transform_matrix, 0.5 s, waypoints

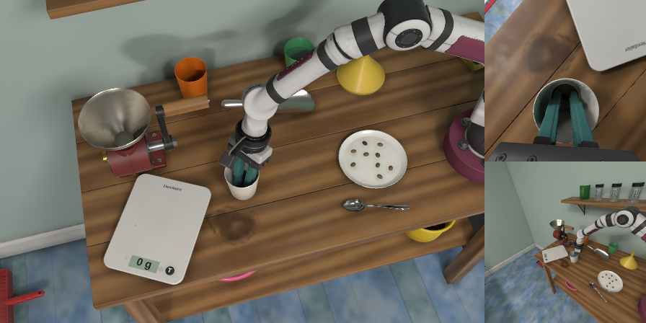R 349 -410 20, 26 -4 -97, -17 -99 0, 15. Camera 779 -99 1040, -41 -29 -87, -52 86 -4
matrix: 0.952 -0.166 0.257 0.349 -0.160 -0.986 -0.043 -0.410 0.260 -0.001 -0.966 0.020; gripper: 0.015

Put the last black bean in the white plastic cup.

matrix: 0.950 -0.158 0.270 0.340 -0.152 -0.988 -0.043 -0.403 0.274 0.000 -0.962 0.109
